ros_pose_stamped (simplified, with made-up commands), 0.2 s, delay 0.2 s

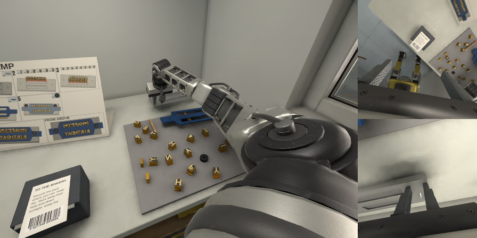R 577 -579 897, 39 -23 -89, 51 86 0, 26. L 401 -42 1276, 0 0 -100, 0 -100 0, 110. Base. Head -55 35. Camera 91 -72 1277, 47 -67 -58, -82 -58 0
right_pose: {position: {x: 0.5765, y: -0.5786, z: 0.8967}, orientation: {x: 0.260, y: 0.937, z: -0.060, w: 0.225}}
right_gripper: {position: 0.0260}
left_pose: {position: {x: 0.4014, y: -0.0416, z: 1.2759}, orientation: {x: 1.000, y: 0.000, z: 0.000, w: 0.000}}
left_gripper: {position: 0.1100}
base: {forward: 0.0000, left: 0.0000, turn_left: 0.000}
head: {pan: -0.953, tilt: 0.615}

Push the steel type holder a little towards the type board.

right_pose: {position: {x: 0.6065, y: -0.5929, z: 0.8936}, orientation: {x: 0.258, y: 0.929, z: -0.069, w: 0.256}}
left_pose: {position: {x: 0.4019, y: -0.0417, z: 1.2757}, orientation: {x: 1.000, y: 0.000, z: 0.000, w: 0.000}}
base: {forward: 0.0000, left: 0.0001, turn_left: 0.000}
